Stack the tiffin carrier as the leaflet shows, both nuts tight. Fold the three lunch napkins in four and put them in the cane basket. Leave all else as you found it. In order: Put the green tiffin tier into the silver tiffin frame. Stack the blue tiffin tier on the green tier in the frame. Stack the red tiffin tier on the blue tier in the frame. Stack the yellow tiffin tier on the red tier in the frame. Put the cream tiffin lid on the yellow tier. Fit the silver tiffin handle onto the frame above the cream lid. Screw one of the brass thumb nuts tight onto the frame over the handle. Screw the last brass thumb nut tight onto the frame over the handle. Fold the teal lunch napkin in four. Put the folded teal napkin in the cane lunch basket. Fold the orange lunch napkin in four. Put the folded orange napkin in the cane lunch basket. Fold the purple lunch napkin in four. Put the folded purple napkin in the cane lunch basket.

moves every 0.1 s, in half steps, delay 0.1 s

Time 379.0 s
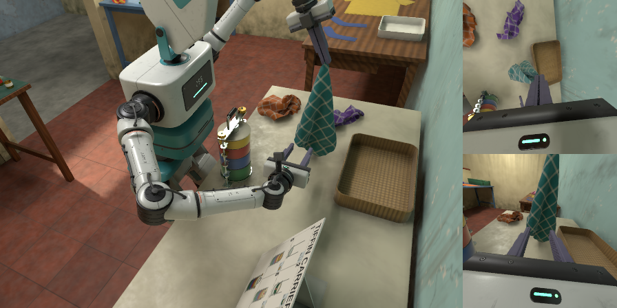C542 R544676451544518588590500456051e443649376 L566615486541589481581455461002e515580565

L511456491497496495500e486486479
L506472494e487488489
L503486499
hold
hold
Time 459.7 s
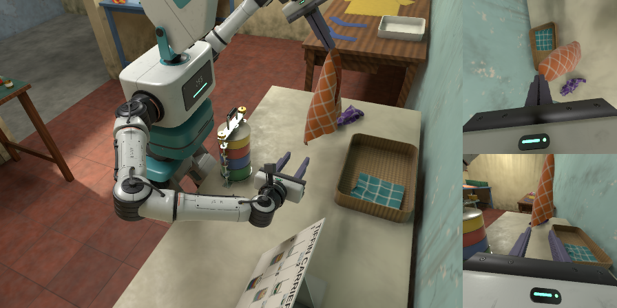C542 R538667431546517587588500453047e433639372 L566607485553582476426558534002e521586567

hold
hold
hold
hold
hold
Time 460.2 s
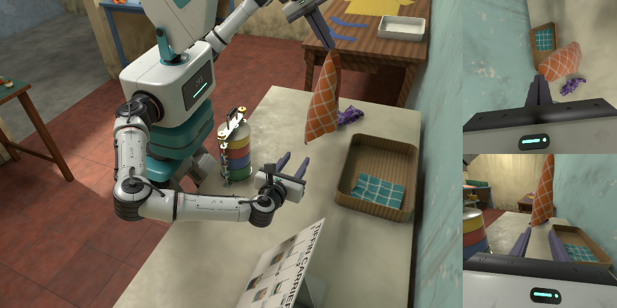C542 R538667431546517587588500453047e433639372 L566607485553582476426558534002e521586567

hold
hold
hold
hold
hold
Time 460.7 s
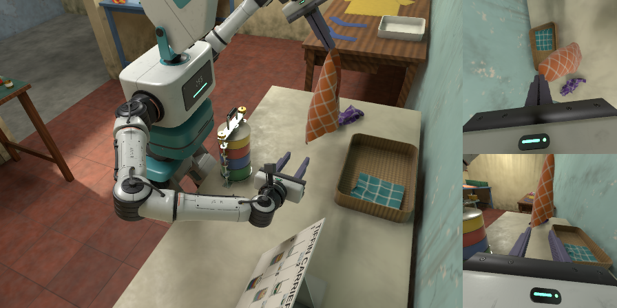C542 R538667431546517587588500453047e433639372 L566607485553582476426558534002e521586567

hold
hold
hold
hold
hold
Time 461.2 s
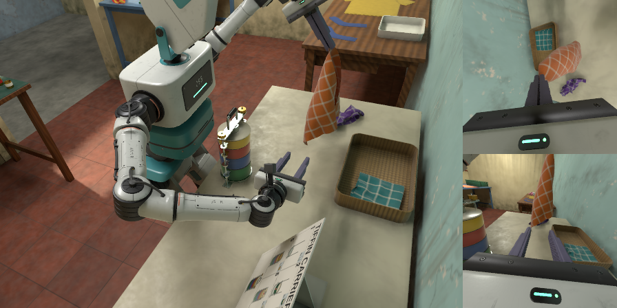C542 R538667431546517587588500453047e433639372 L566607485553582476426558534002e521586567

hold
hold
hold
hold
hold
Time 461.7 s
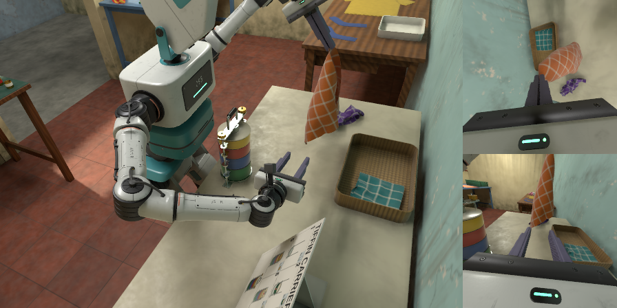C542 R538667431546517587588500453047e433639372 L566607485553582476426558534002e521586567

hold
hold
hold
hold
hold
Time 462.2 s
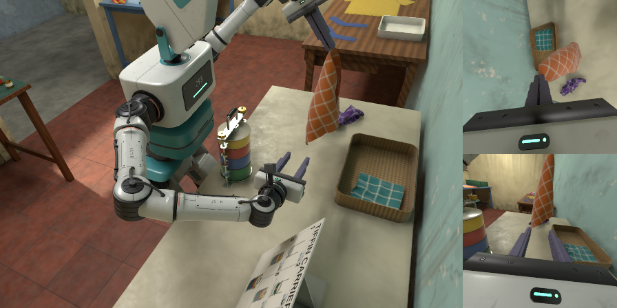C542 R538667431546517587588500453047e433639372 L566607485553582476426558534002e521586567

hold
hold
hold
hold
hold
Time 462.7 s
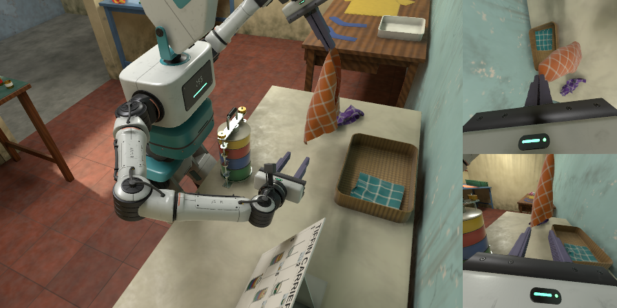C542 R538667431546517587588500453047e433639372 L566607485553582476426558534002e521586567

hold
hold
hold
hold
hold
hold
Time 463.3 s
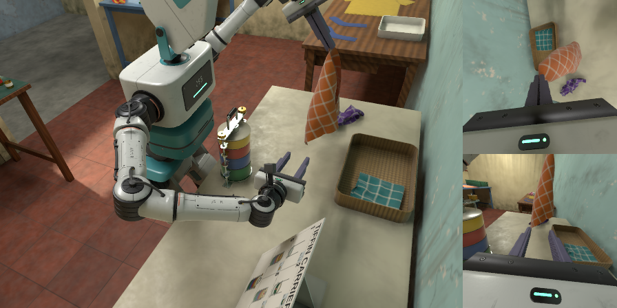C542 R538667431546517587588500453047e433639372 L566607485553582476426558534002e521586567

hold
hold
hold
hold
hold
L502500501498500493500
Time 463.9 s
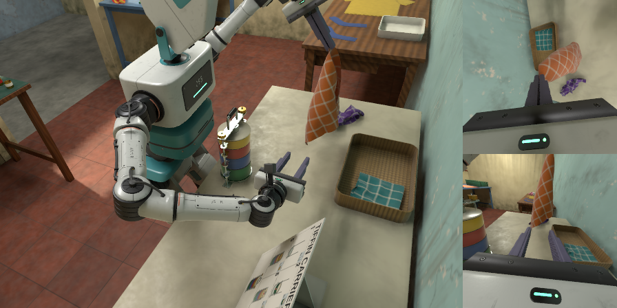C542 R538667431546517587588500453047e433639372 L566607485553582476426558534002e521586567

L502498501496500488500
L500498500492500480500
L501498498488500473500e494504542
L503498499487502470500
L502498501486502472500
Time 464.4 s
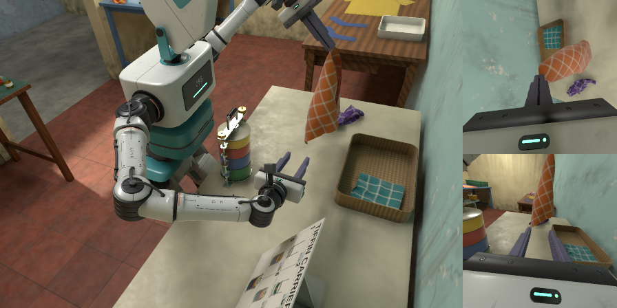C542 R538667431546517587588500453047e433639372 L567606485568566470440575528002e520588576

L502500501486500472500
L501498498487500470500
L501498498487500470500
L503498499487500470500
L503498499487500470500
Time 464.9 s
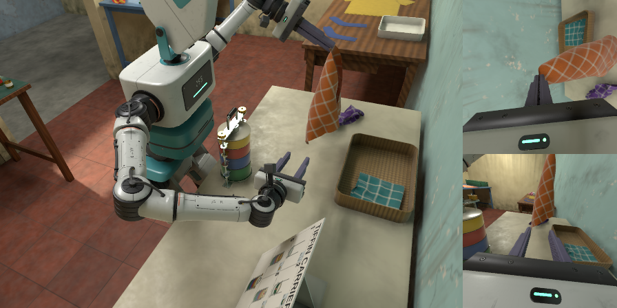C542 R538667431546517587588500453047e433639372 L567606485582543463461590518002e520591584

L502498501487500470500e501512515
Re502492501 L502500501487500470500
L503498499486500472500
L501498498490500478500
L500498500494500485500
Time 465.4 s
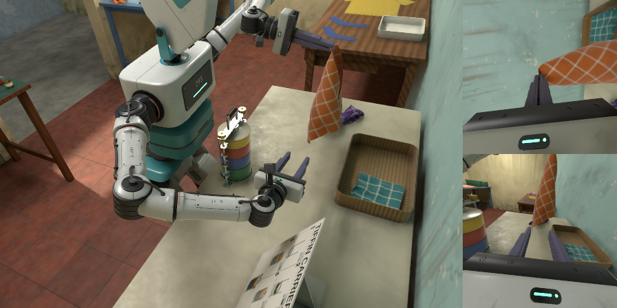C542 R538667431547517587588500453047e433638372 L568606485590514459487599506002e522595586

L500498500496500492500
hold
hold
hold
hold
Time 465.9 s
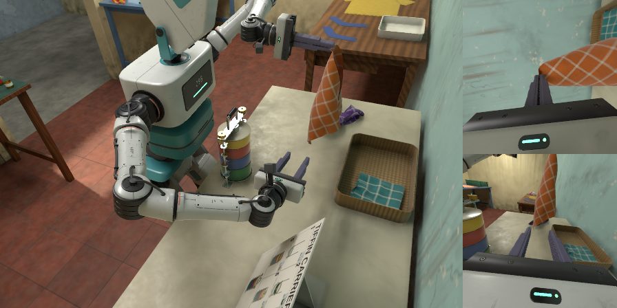C542 R538667431547517587588500453047e433638372 L568605485591508459492600504002e523596586

hold
hold
hold
hold
hold
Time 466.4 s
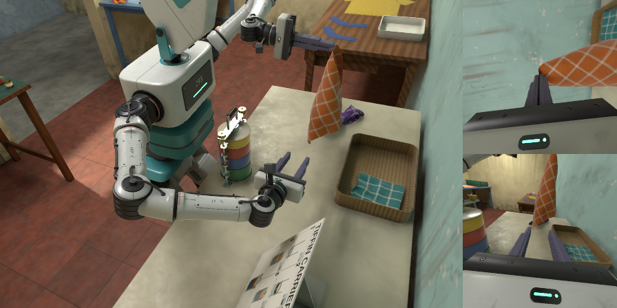C542 R538667431546517587588500453047e433638372 L568605485591509459492600504002e523596586

hold
hold
hold
hold
hold
hold
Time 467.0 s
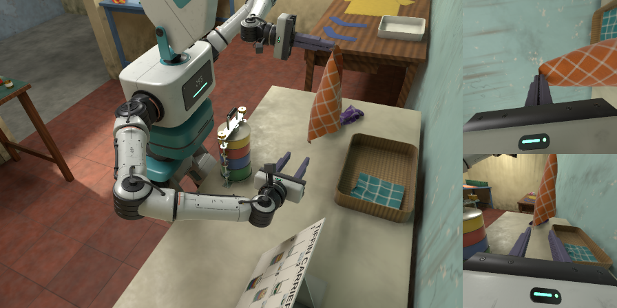C542 R538667431546517587588500453047e433638372 L568605485591509459492600504002e523596586

hold
hold
L500500500504500499500
L500500500510502501500
L500500500518502502500
L502500501525502502500
